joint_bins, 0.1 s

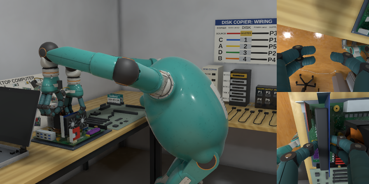R joints 132 -1 -71 48 -85 96 -84, 444 231 124, 2 -2 -100, 95 -31 2, 16, tips 0 -16 145, 12 18 146, -12 18 147. L joints 138 111 -98 99 -74 100 -83, 426 486 195, 0 0 -100, -15 -99 0, 27, tips 0 23 129, 12 -21 130, -12 -22 130. Torso joints 378. Base. Camera -87 1540 500, 17 -97 -19, -98 -18 -1

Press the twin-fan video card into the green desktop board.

127 128 127 129 128 127 128 3 128 128 128 128 128 128 128 128 128 128 128 128 128 128 128 128 55 128 128 128 128 128 128 128 128 128 128 128 128 128
